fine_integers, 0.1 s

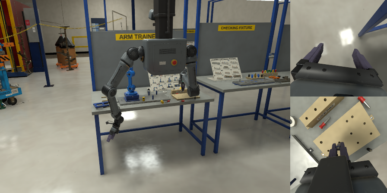R 392 -377 868, 30 -16 -94, -47 -88 0, 13. L 133 465 519, -8 46 -88, 87 -40 -28, 94. Base. Camera -1515 557 1456, 92 -24 -31, -26 -97 -2
39181,-37708,86763,29235,-7210,5116,1348,13332,46472,51865,-22943,-13844,-2443,9400,0,0,0

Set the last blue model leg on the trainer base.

39022,-32800,86859,29663,-5532,5316,48,13331,46497,51900,-22940,-13843,-2450,9400,0,-8,0
